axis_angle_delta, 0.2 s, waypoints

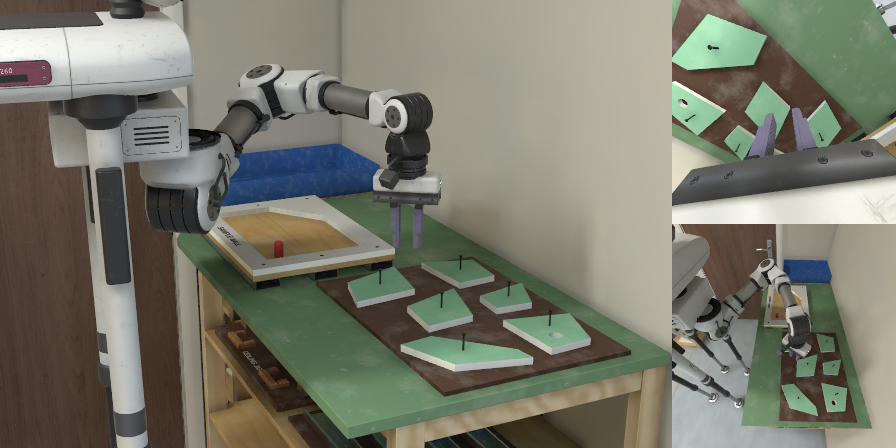R 615 -50 167, 1 0 -100, -87 49 -1, 24. Base. Camera 22 -1574 729, 28 91 -31, 96 -29 -1

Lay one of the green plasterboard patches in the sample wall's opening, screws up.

position: 1.5 -5.0 -1.3; rotation: -0.02 0.01 1.00 9.0
base: 0.0 0.0 0.0
